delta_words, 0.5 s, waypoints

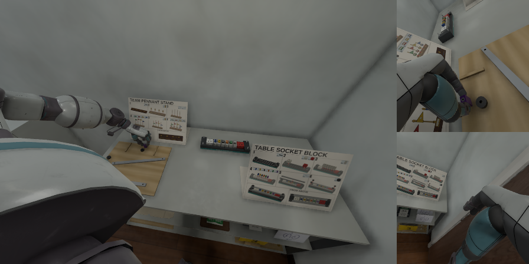R 466 143 -284, 0 100 0, 56 0 83, 119, tips 21 -14 152, 30 130 154, 6 130 154. L -365 688 591, 0 100 1, -100 0 -8, 4, tips 21 -40 153, 24 -74 154, 9 -54 89. Base. Head 34 44. Camera 731, 0 70 72, 100 0 0

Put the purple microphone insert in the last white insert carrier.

R right 0t500500500i500500500m500500500 L right 26 up 79 away 12 ccw 3 close 4t501487496i502512496m500500494
